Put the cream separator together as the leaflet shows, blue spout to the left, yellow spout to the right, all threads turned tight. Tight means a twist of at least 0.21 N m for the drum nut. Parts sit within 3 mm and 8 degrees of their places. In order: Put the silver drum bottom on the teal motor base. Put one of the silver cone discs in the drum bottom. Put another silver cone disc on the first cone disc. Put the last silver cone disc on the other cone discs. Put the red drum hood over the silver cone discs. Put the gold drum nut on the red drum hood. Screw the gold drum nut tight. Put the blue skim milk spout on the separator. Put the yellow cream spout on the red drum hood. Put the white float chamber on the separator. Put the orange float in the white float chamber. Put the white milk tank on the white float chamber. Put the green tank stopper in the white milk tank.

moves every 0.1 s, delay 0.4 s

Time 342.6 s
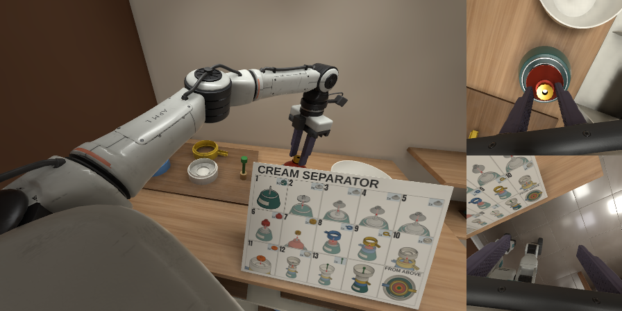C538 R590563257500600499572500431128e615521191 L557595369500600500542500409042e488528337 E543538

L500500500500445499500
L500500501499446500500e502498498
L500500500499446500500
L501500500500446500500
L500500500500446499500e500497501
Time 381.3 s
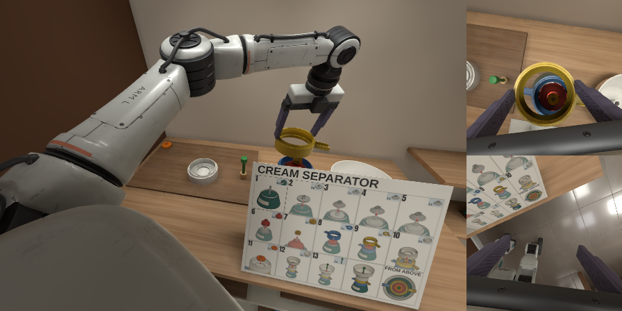C538 R590563257500600499572500431128e615521191 L555575373497595530599500511115e483515336 E543538

hold
hold
L499505500500500501500
L499510500
L500514500
L500516500
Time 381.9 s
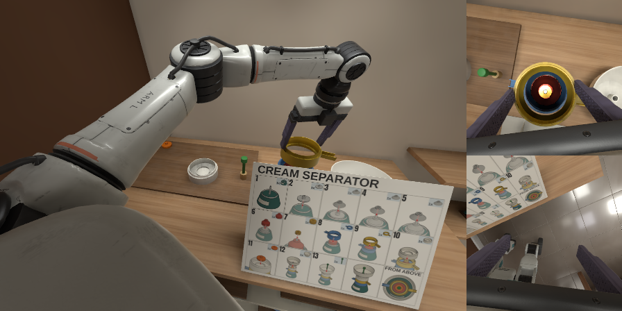C538 R590563257500600499572500431128e615521191 L557580370497595530599499511115e485517336 E543538

L500517500
L500516500
L500513500
L500509500500500500513
L500505500
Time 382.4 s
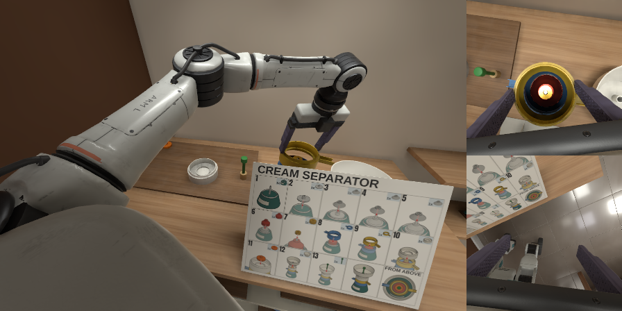C538 R590563257500600499572500431128e615521191 L556586370496595530599500511115e485520337 E543538

hold
L500501500
hold
hold
hold
